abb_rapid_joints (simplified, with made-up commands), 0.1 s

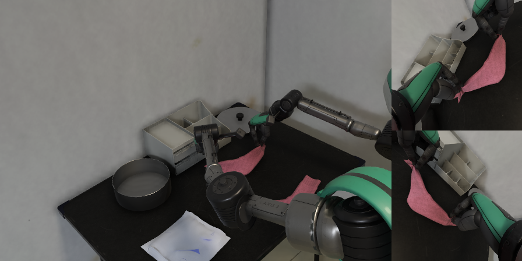R joints 61 5 -32 53 29 -61 0, 700 -70 797, -1 1 -100, 93 37 -1, 0, tips 15 39 124, 25 47 125, 7 49 125, -10 41 57, -21 41 52. L joints 77 22 -73 50 72 -46 -4, 710 120 798, 1 -1 -100, -88 48 -1, 0, tips 14 -41 123, 24 -47 125, 6 -48 126, -10 -41 58, -22 -41 53. Torso joints 218. Base. Camera -214 663 1679, 72 -38 -57, -51 -86 -7
T_ROB_R: MoveAbsJ [60.8,5.3,-31.7,52.8,29.0,-61.4,-0.4], v10, fine, tool0;
T_ROB_R: g_MoveTo 0.0;
T_ROB_R: Set_thumb [15.0,39.0,124.0];
T_ROB_R: Set_index [24.5,47.5,124.8];
T_ROB_R: Set_middle [6.7,48.9,124.9];
T_ROB_R: Set_ring [-9.6,40.9,57.2];
T_ROB_R: Set_little [-21.4,40.6,52.0];
T_ROB_L: MoveAbsJ [77.3,21.8,-72.9,49.7,71.7,-45.8,-3.7], v10, fine, tool0;
T_ROB_L: g_MoveTo 0.0;
T_ROB_L: Set_thumb [14.0,-41.1,123.5];
T_ROB_L: Set_index [24.5,-46.7,124.5];
T_ROB_L: Set_middle [6.1,-47.6,125.7];
T_ROB_L: Set_ring [-9.6,-40.6,57.8];
T_ROB_L: Set_little [-21.5,-40.7,52.5];
Set_torso [218.3];
Set_base [0.0,0.0,0.0];

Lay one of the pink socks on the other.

T_ROB_R: MoveAbsJ [60.0,5.9,-31.7,55.1,28.8,-62.4,0.2], v100, fine, tool0;
T_ROB_R: Set_thumb [19.9,75.4,104.5];
T_ROB_R: Set_index [16.6,29.3,115.1];
T_ROB_R: Set_middle [3.8,32.0,114.6];
T_ROB_R: Set_ring [-10.6,41.7,56.6];
T_ROB_R: Set_little [-21.4,41.5,51.3];
T_ROB_L: MoveAbsJ [77.2,23.0,-73.1,52.1,71.0,-46.2,-2.1], v100, fine, tool0;
T_ROB_L: Set_thumb [20.4,-75.7,104.6];
T_ROB_L: Set_index [17.0,-30.0,116.2];
T_ROB_L: Set_middle [3.0,-29.2,113.2];
T_ROB_L: Set_ring [-9.6,-41.3,56.6];
T_ROB_L: Set_little [-21.3,-40.9,51.8];
Set_base [-0.1,0.0,0.0];
